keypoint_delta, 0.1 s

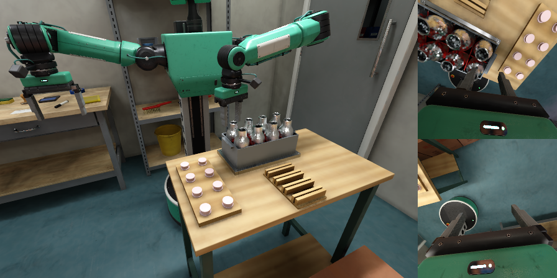R -469 209 584, 0 100 0, -96 0 -28, 110. L 69 281 652, 1 100 0, -80 1 -59, 52. Base. Camera 466, -2 48 88, 100 4 0

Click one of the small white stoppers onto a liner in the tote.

R500500500 L452516489496500502501501496 B500500500
